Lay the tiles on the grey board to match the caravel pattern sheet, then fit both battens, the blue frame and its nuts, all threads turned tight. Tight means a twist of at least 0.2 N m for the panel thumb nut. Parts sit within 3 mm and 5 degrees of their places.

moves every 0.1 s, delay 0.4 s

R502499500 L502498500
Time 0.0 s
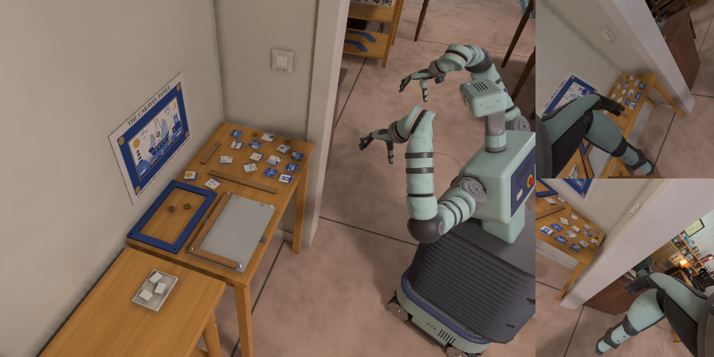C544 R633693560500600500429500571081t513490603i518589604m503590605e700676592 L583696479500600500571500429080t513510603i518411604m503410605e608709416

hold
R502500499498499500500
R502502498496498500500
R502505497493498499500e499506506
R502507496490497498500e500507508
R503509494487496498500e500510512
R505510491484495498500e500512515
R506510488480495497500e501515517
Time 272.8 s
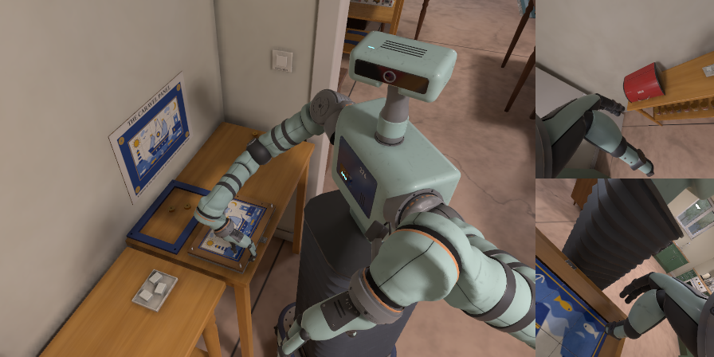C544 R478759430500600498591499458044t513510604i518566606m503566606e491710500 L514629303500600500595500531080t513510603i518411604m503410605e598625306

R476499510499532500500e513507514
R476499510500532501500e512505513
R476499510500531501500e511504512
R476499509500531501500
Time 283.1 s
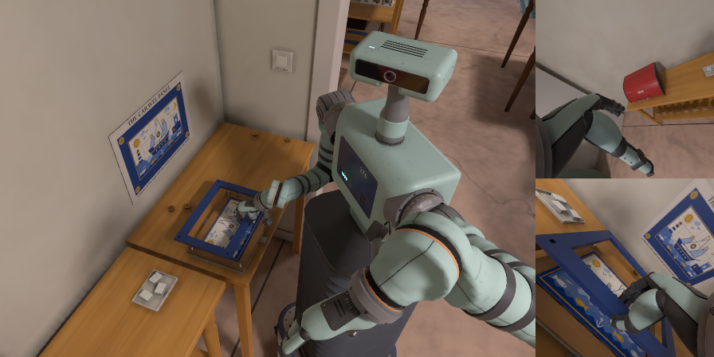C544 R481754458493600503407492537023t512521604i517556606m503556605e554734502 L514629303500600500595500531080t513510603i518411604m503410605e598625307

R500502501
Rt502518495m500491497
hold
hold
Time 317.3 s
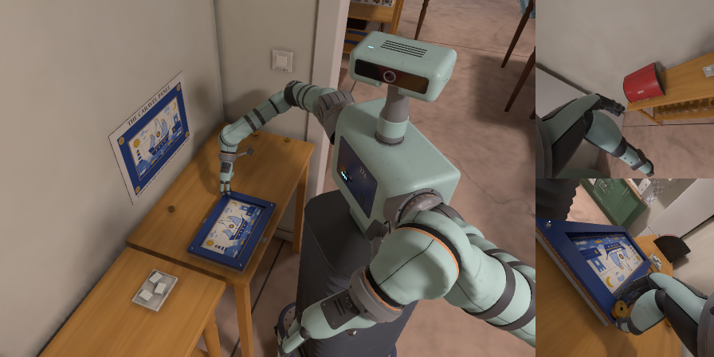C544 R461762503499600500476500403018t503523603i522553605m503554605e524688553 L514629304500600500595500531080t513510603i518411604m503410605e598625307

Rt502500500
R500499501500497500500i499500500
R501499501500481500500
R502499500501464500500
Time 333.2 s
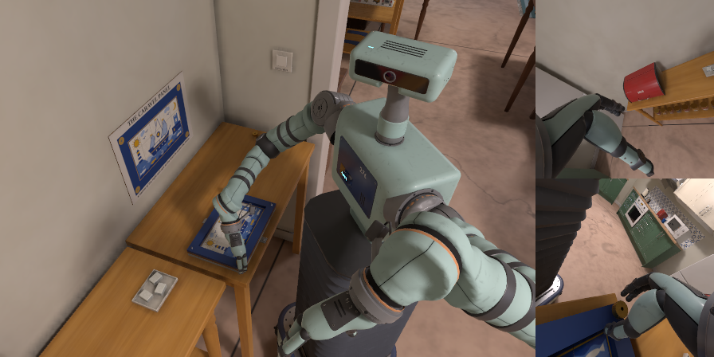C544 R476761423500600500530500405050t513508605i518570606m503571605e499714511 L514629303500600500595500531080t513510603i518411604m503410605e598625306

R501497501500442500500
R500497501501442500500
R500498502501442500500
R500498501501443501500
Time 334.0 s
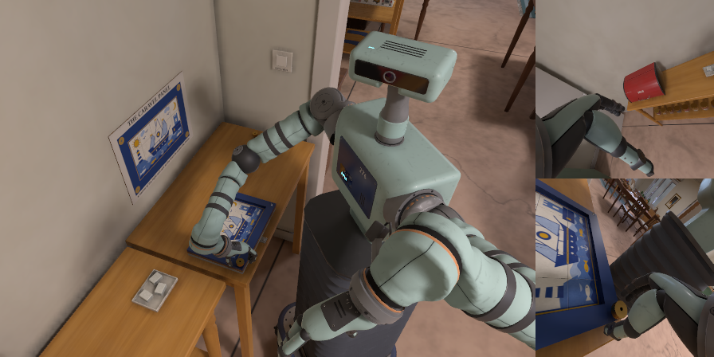C544 R476761423500600500591500542050t513508605i518570606m503571605e481700478 L514629303500600500595500531080t513510603i518411604m503410605e598626306

hold
hold
hold
R508499507
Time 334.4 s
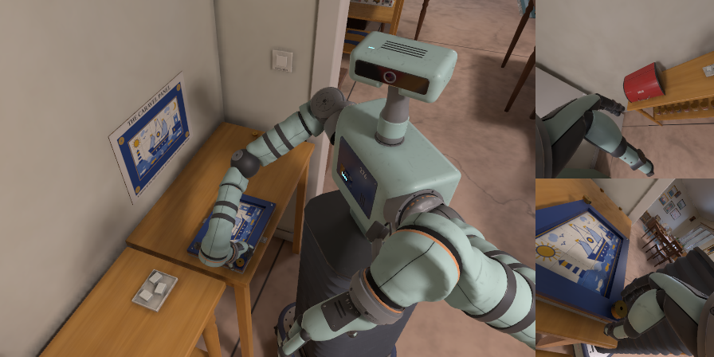C544 R476761423500600500567500574050t513508605i518570606m503571605e481698470 L514629303500600500595500531080t513510603i518411604m503410605e598625307

R513500514
R507500517
R500500517
R503500516500500500500t501506500
R510499514t501509501
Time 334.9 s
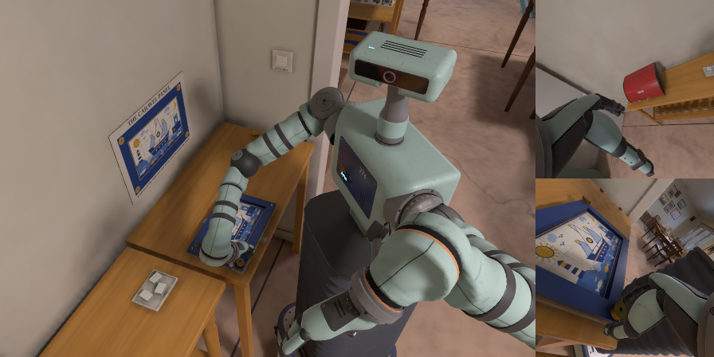C544 R477761424500600500567500574050t513508605i518570606m503571605e481698472 L514629303500600500595500531080t513510603i518411604m503410605e598625307

R516499508t499511500
R519499499t496512500
R514499489
R506499482t491504500
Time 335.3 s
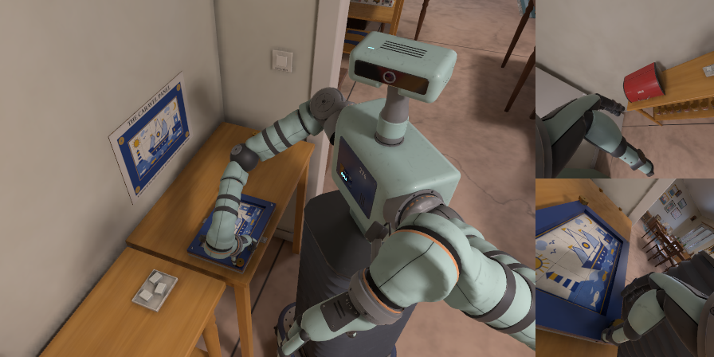C544 R479761430500600500567500574057t514500604i518570606m503571605e480699479 L514629303500600500595500531080t513510603i518411604m503410605e598625306

R495499484t492498500
R487500490t494494500
R484499499t498492500
R485499507t502490501
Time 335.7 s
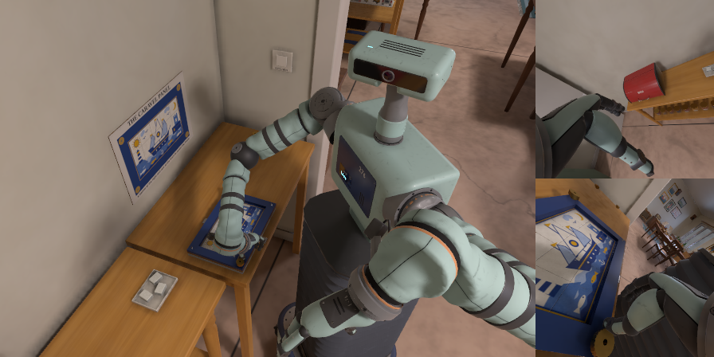C544 R484761432500600500567500574045t518513604i518570606m503571605e480699480 L514629304500600500595500531080t513510603i518411604m503410605e598626306

R490499514t506491501
R498499518t510496501
R507499517t513502501
R514499513t512509501
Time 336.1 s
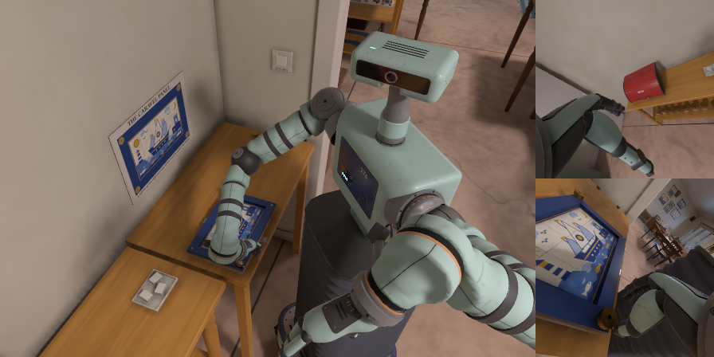C544 R482761426500600500567500574041t506517604i518570606m503571605e481699474 L515630303500600500595500531080t513510603i518411604m503410605e598625307

R518499503t504512500e504506503
R518499493t498512500
R510499485t494509500
R500499482t490504501
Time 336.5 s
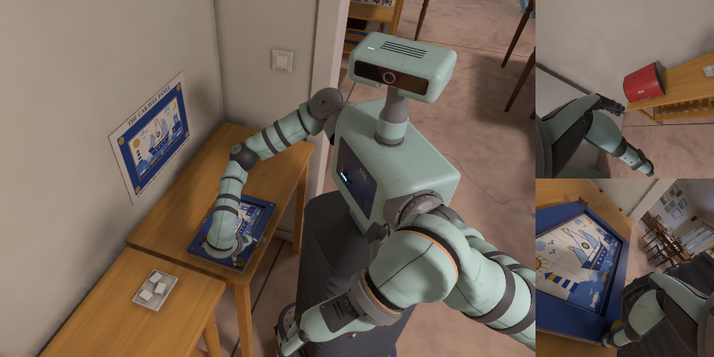C544 R479761431500600500567500574061t513497604i518570606m503571605e480698480 L514630303500600500595500531080t513510603i518411604m503410605e598625307

R491500486t489496501
R485500493t489488502
R484500502t491480502
R485500509t496473502
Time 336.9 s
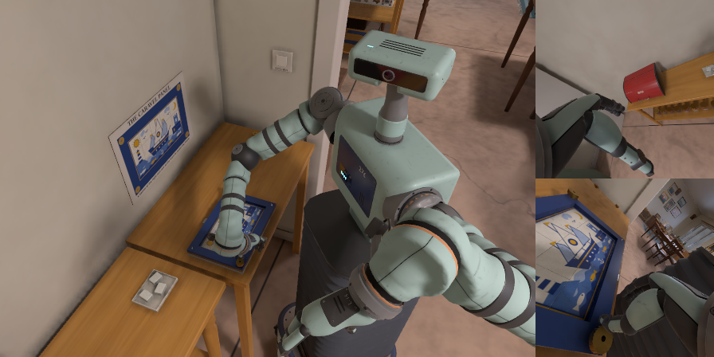C544 R484761431499600500568500574046t525512604i518570606m503571605e481700479 L514629304500600500595500531080t513510603i518411604m503410605e598626306

R490500514t501469502
R497500516t506467502
R504501512t512468501
R509501505t517472500
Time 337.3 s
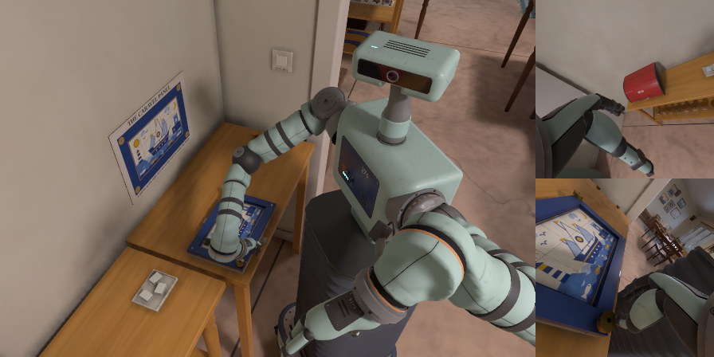C544 R482761427500600500567500574028t509529601i518570606m503571605e481699475 L515629303500600500595500531080t513510603i518411604m503410605e598625307

R509501495t520477499
R506501487t520483499
R497501485t521488498
R490500487t518494498
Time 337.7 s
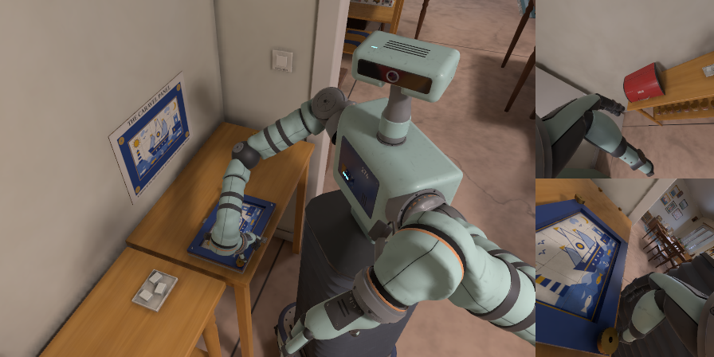C544 R482761432500600500566501575047t496511602i518570606m503571605e480699481 L515629303500600500595500531080t513510603i518411604m503410605e598625307

R486499495t514501499
R486498503t500511502
R490498510t492514503
R495498514t490513502
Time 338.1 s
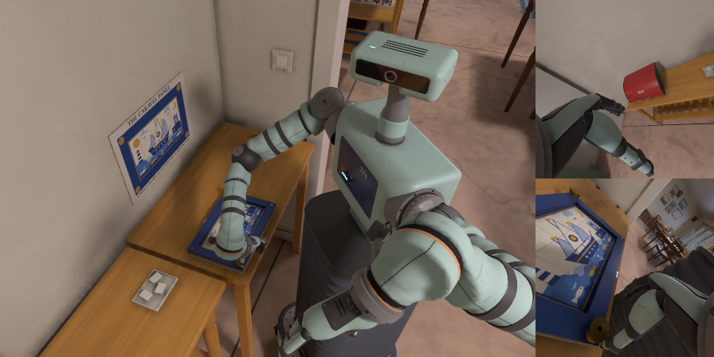C544 R485761428500600500566500575063t510495603i518570606m503571605e481699477 L515629303500600500595500531080t513510603i518411604m503410605e598625307

R503499515t493508501
R510499513t495504500e501505514
R515499506t495504500
R518499498t494505500
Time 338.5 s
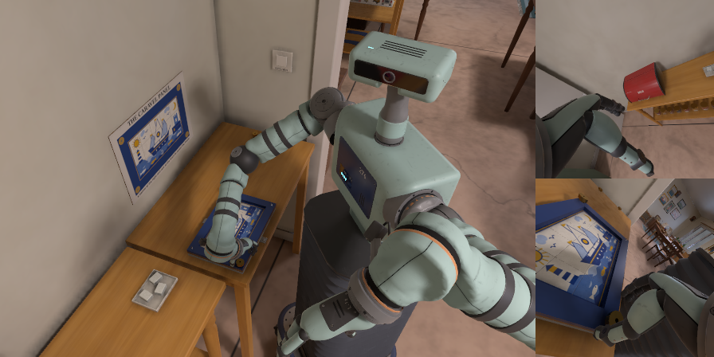C544 R479761427500600500567500574061t523497603i518570606m503571605e480698476 L514629303500600500595500531080t513510603i518411604m503410605e598625306

R514499489t491505500
R507499483t489502500
R497499483t487496500
R488500488t491491500
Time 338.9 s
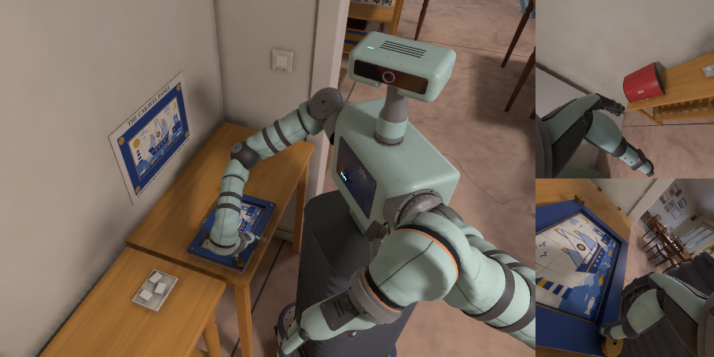C544 R481761432499600500567500574053t520505604i518570606m503571605e480699481 L514629303500600500595500531080t513510603i518411604m503410605e598626306

R484500497t495489500
R485499507t500490500
R491498515t504494500
R499499518t507498501
